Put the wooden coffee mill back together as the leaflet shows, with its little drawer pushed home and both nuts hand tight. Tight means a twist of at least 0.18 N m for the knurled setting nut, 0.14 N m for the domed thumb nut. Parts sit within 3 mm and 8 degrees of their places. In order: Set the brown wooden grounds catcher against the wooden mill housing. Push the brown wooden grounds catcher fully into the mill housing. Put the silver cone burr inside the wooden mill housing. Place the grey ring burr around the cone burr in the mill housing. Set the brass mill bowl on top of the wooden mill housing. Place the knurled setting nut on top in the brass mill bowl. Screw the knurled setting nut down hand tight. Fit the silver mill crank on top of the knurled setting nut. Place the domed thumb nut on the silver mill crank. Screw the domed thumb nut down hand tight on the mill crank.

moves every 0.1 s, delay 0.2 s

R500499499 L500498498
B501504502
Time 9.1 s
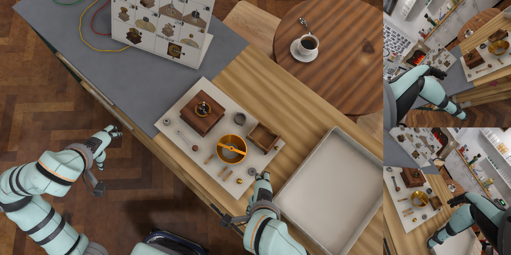C572 R544687265500600500533500594081t513490603i518589604m503589605e586676198 L449675289500600500467500406081t513510603i518411604m503410605e387681259

B505514506
R497498500 B509526511
B513538516
B516548520
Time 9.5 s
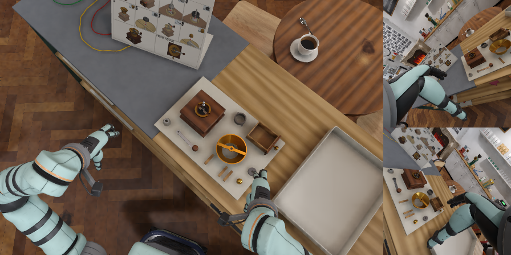C572 R541687268499600500532500595081t513490603i518589604m503589605e584676201 L446674290499600500468500405081t513510603i518411604m503410605e384681260

B518554523
L498499499 B518555524
B518554523
B516550521
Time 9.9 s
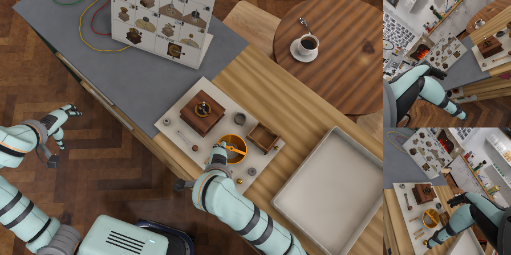C572 R513687288500600500526500597081t513490603i518589604m503589605e564676221 L417675304500600500474500403081t513510603i518411604m503410605e361681268

B513542517
B510530513
B507518508
hold
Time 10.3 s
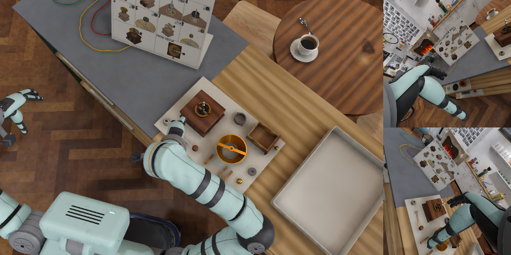C572 R488687302501600500520500598081t513490603i518589604m503589605e542676240 L391675313501600500480500402081t513510603i518411604m503410605e337681274

hold
hold
hold
hold
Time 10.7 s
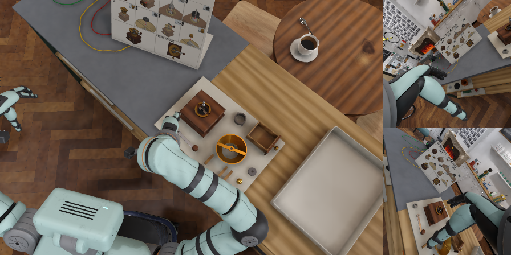C572 R486687304500600500519500598081t513490603i518589604m503589605e538676244 L389675314500600500481500402081t513510603i518411604m503410605e332681276

hold
hold
hold
hold
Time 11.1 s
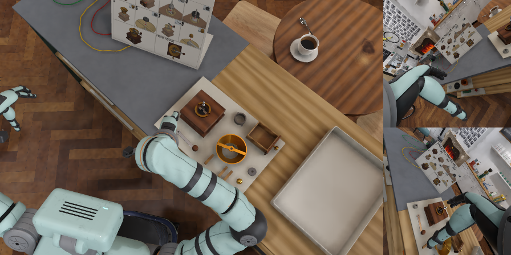C572 R485687304500600500519500598081t513490603i518589604m503589605e537676244 L388675314500600500481500402081t513510603i518411604m503410605e331681276

hold
R511506501500502500500
R523514503500504500500
R534519504500505500500
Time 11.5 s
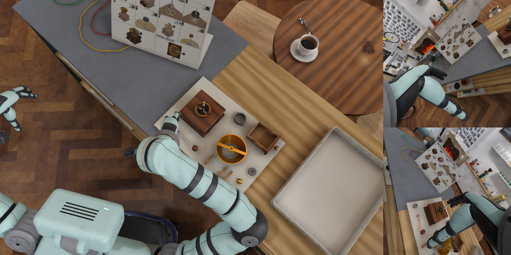C572 R487687304500600500519500598081t513490603i518589604m503589605e538676244 L388675314500600500481500402081t513510603i518411604m503410605e332681276

R541523505500506500500
R544525505500507500500
R544526506500507500500
R542526506500507500500
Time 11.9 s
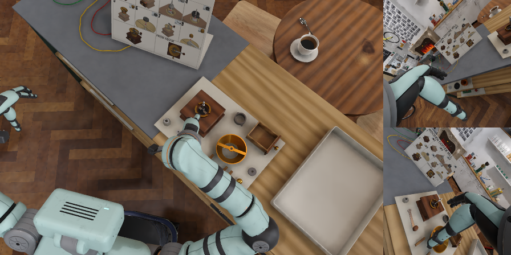C572 R502697307500600500528500596081t513490603i518589604m503589605e546683240 L388675314500600500481500402081t513510603i518411604m503410605e332681276

R542525506500507499500
R543525506500507499500
R543525506500507500500
R543525505500507500500
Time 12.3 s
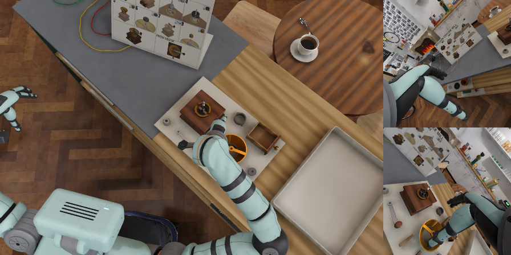C572 R522709311500600500538500593081t513490603i518589604m503589605e554691234 L388675314500600500481500402081t513510603i518411604m503410605e332681276

R542526505501507499500
R542525506501507499500
R542525506500507499500
R542525506500507500500
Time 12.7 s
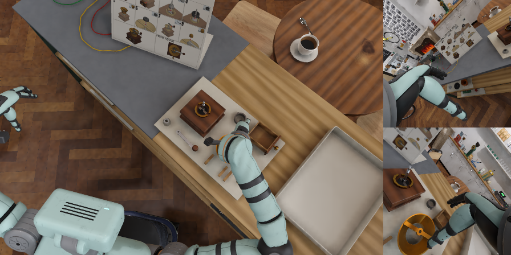C572 R541722315500600500548500588081t513490603i518589604m503590605e559698229 L389675314500600500481500402081t513510603i518411604m503410605e332681276

R542525506501507500500
R542525506501507499500
R541524506500507499500
R534520505500506499500
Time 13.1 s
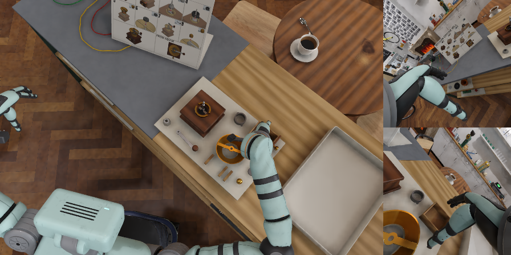C572 R560734319499600500557501582081t513490603i518589604m503590605e561703227 L389675314500600500481500402081t513510603i518411604m503410605e332681276

R524514503501504499500
R513507502
R504501500
R500499500500501500500
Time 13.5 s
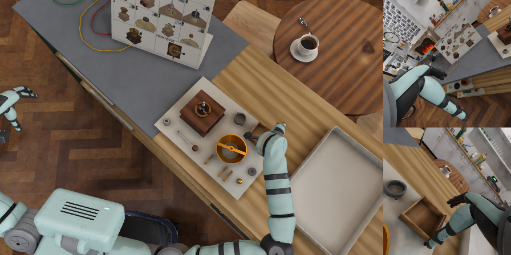C572 R574742321500600500563500578081t513490603i518589604m503590605e562706228 L389675314500600500481500402081t513510603i518411604m503410605e332681276

hold
hold
R499498499
hold
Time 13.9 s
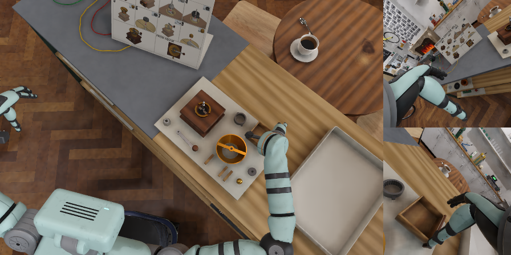C572 R575743322500600500564501577081t513490603i518589604m503590605e562706228 L389675314500600500481500402081t513510603i518411604m503410605e332681276

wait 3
R499496498
R498496498
hold
hold
R499510501
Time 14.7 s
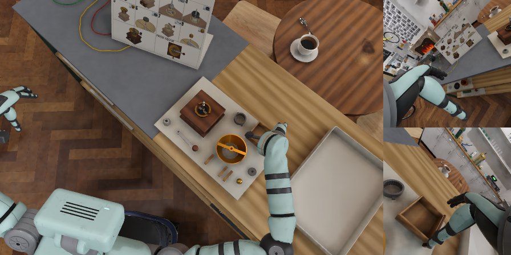C572 R574742321500600500563500577081t513490603i518589604m503590605e562706228 L389675314500600500481500402081t513510603i518411604m503410605e332681276

R498520502501499500500
R498519501
R499513499
R499509499
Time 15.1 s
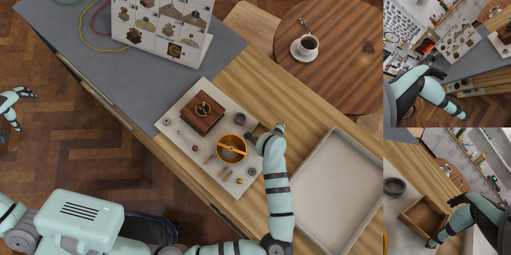C572 R574747322500600500563500578081t513490603i518589604m503590605e562707228 L389675314500600500481500402081t513510603i518411604m503410605e332681276

R499507499
R499507499
R499507499
R499507499
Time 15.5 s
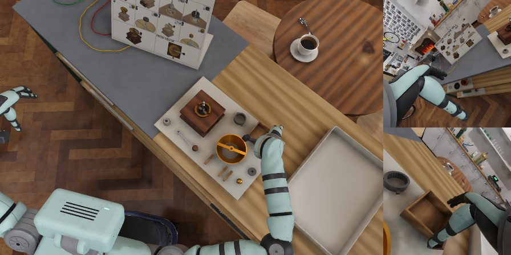C572 R574752322500600500563500578081t513490603i518589604m503590605e562708228 L389675314500600500481500402081t513510603i518411604m503410605e332681276

R499507499e499499504
R499504499
hold
hold
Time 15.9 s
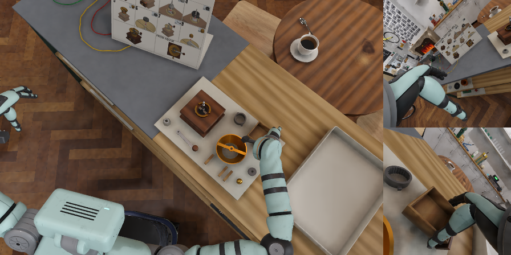C572 R574757322500600500563500578081t513490603i518590604m503590605e562709228 L389675314500600500481500402081t513510603i518411604m503410605e332681276

hold
Rt500505501m500494500
Rt500511501m500489500
Rt500508501m500488500
Rt500506501i500495501m500501500
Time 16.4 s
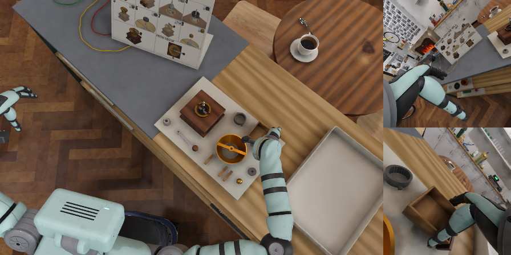C572 R574757322500600500563500578081t513492604i518590604m503587605e562709228 L389675314500600500481500402081t513510603i518411604m503410605e332681276

Rt500516503i500486504m500498501
Rt500529502i499480504m500493501
Rt501532501i499480504m500490501
Rt501532499i499478504m500489500
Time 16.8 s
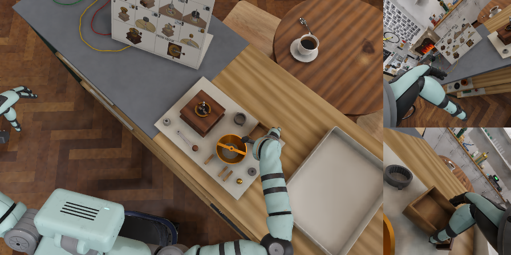C572 R574757322500600501563500578077t513496604i518587605m503584605e562709228 L389675314500600500481500402081t513510603i518411604m503410605e332681276

hold
hold
R500484499
R498468499499501500500
R488457499500504500500
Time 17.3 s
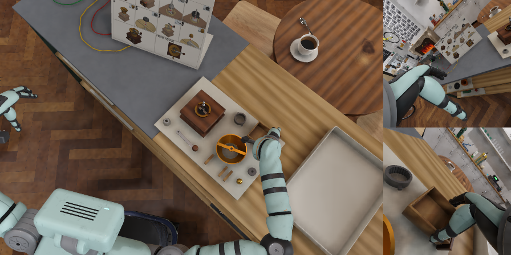C572 R574756322500600501563500578075t512497605i518587605m503583606e562709228 L389675314500600500481500402081t513510603i518411604m503410605e332681276

R475454499500509500500
R460466499500518500500
R448480499500527500500
R441489499500530500500t503533499i499480503
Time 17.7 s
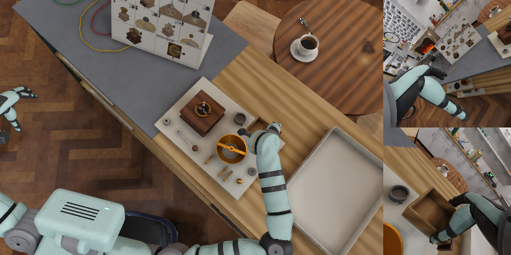C572 R567739322500600501571500570075t512496604i518586605m503582606e561705229 L389675314500600500481500402081t513510603i518411604m503410605e332681276

R439492499500530500500
R439493499500530500500e471477542
R439493498500530500500e462471542
R439493498500530500500e454467539
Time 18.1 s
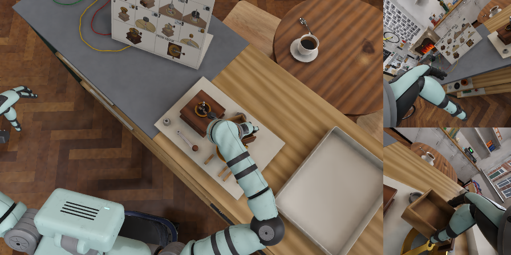C572 R541735321500600502595500533075t512496604i518585605m503582606e554698242 L389675314500600500481500402081t513510603i518411604m503410605e332681276

R439493498500530500500e447467536
R440493498500530500500e445475534
R441494498500530500500e445484531
R443498498500530500500e446491528
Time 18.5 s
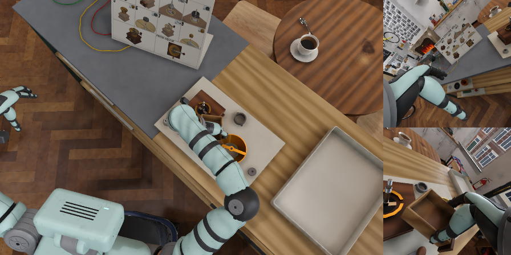C572 R518733320501600502600500493075t512496604i518585606m503582606e535684258 L388675314500600500481500402081t513510603i518411604m503410605e332681276

R447505498500529500500t504534500i499482503e450498525
R462524498500519500500e471512523
R478542499500509501500
R491542499
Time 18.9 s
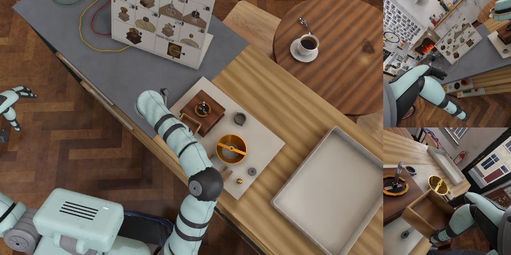C572 R491734318503600502585499447075t512496604i518585606m503582606e512679268 L388675314500600500481500402081t513510603i518411604m503410605e332681276

R499532499
R501519498
R500508498
hold
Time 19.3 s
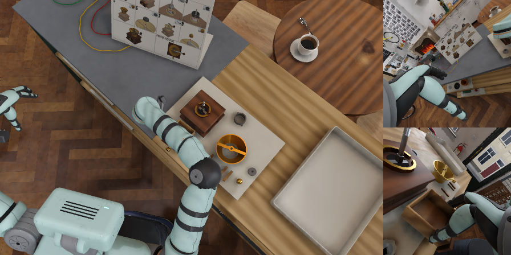C572 R487751318502600501582499443075t513496605i518585606m503582606e511689276 L389675314500600500481500402081t513510603i518411604m503410605e332681276

hold
hold
hold
R501499498
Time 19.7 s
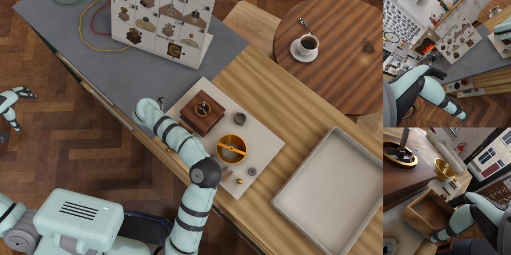C572 R486752318502600502582499443075t513496605i518585606m503582606e512691277 L388675314500600500481500402081t513510603i518411604m503410605e331681276

R501499498501500498500
R503498500502499494500
R504498500503498491500
R504499500503498490500
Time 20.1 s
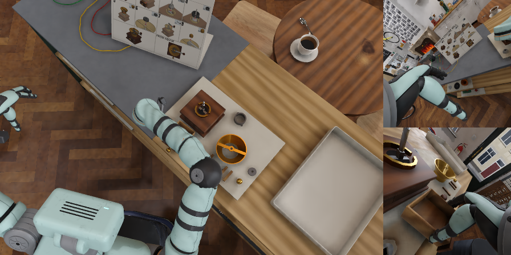C572 R487752318504600503582498443075t513496605i518585606m503582606e512691277 L388675314500600500481500402081t513510603i518411604m503410605e332681276

R504499501502499493500
R504499503t501534499i499483503
R504500502
R503502501
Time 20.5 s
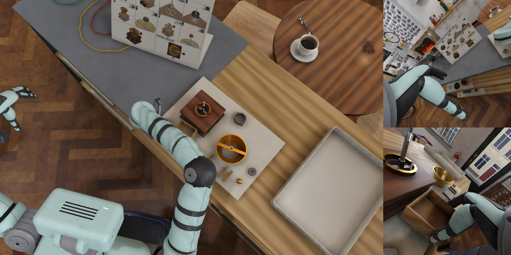C572 R489752319515599506583491445075t513496605i518585606m503582606e508689277 L388675314500600500481500402081t513510603i518411604m503410605e332681276

R502502500
R502502500
R503501500
R503499501500500501500
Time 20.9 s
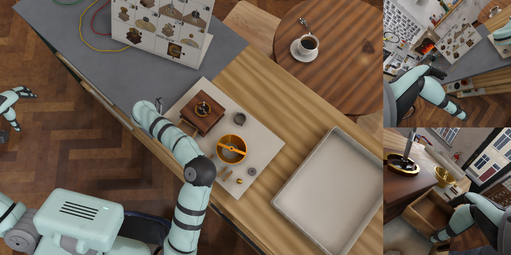C572 R490754321516599506583490445075t512496605i517585606m503582606e508690277 L388675314500600500481500402081t513510603i518411604m503410605e332681276

R504498502499500501500
R505497503499500501500
R501499498501500500500
hold
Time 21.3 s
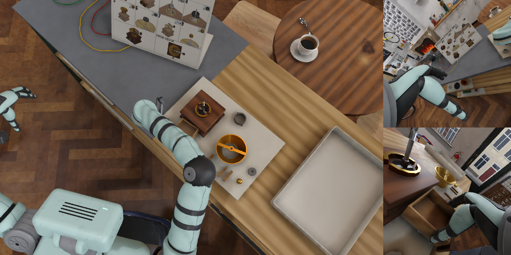C572 R490754321515599505583490444075t512496605i516585605m502582606e508691278 L388675314500600500481500402081t513510603i518411604m503410605e332681276

hold
R500498499
hold
hold
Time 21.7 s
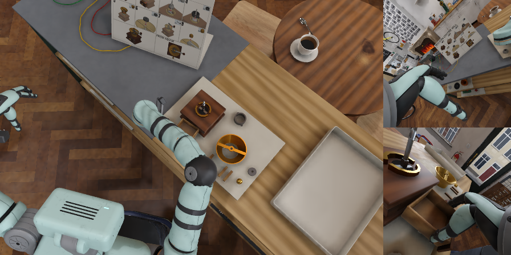C572 R490754321515599506582491444075t512497605i517585606m503582606e508690278 L388675314500600500481500402081t513510603i518411604m503410605e332681276

R498498496
R496495493
R493482489
R492468486500499500500
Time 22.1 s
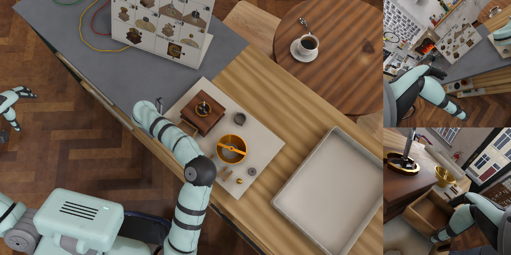C572 R489754320515599506583491444075t512497605i517585606m503582606e508690278 L388675314500600500481500402081t513510603i518411604m503410605e332681276

R495461487500495500500
R500459490500493500500
R504459492499492500500
R505459492499491500500
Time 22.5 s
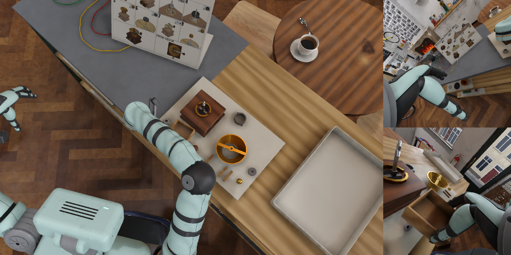C572 R487740315515599507585491449074t512497605i517585606m503582606e507681272 L388675314500600500481500402081t513510603i518411604m503410605e332681276

R505458492500491500500
R504461493500492500500
R503476495
R501492497
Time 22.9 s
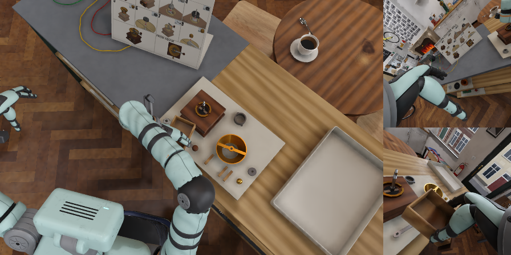C572 R489722313513599509592491461074t512497605i517585606m503582606e505670261 L388675314500600500481500402081t513510603i518411604m503410605e332681276

hold
R501499500t503534499i499484503
R502499498501501500500
R505503495501508500500
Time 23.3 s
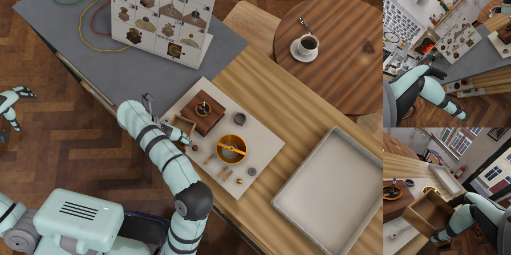C572 R489719312513599509592491463074t512497605i517585606m503582606e504666258 L388675314500600500481500402081t513510603i518411604m503410605e332681276

R509509492500517500500e504509510
R514514490500525499500
R518517488500530499500
R519517487500532500500
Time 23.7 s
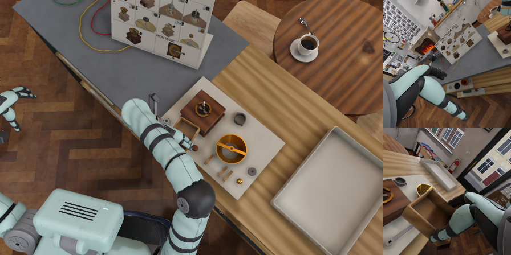C572 R492722310515599507584491446074t513497605i517585605m503582606e506668259 L388675314500600500481500402081t513510603i518411604m503410605e332681276

R519515486500533500500
R518512487500533499500
R517509488500532499500
R516506489500532500500e517510500
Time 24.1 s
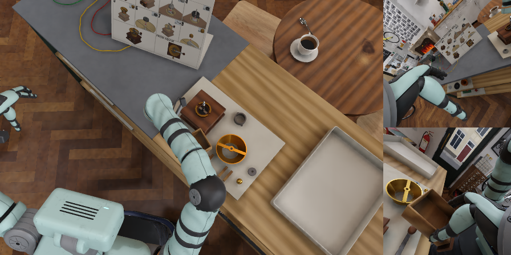C572 R500729305517598499548490413074t513497605i517585605m503582606e512673262 L388675314500600500481500402081t513510603i518411604m503410605e332681276

R516504490500533500500e519510498
R516502491500533499500t501533499i500484503m500490500
R516502492500532499500e526515495
R516502494500532500500e526517494
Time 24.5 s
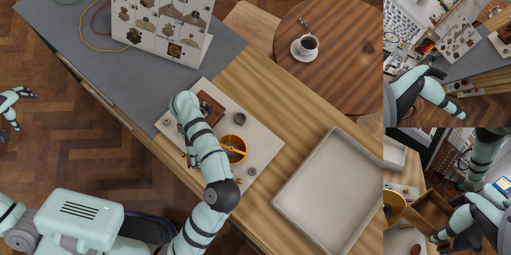C572 R506732301516598491505490401074t513497605i517585605m503582606e522678262 L388675314500600500481500402081t513510603i518411604m503410605e332681276

R517501496500532500500
R517501499500532499500
R517500502499533499500
R518499505499533500500
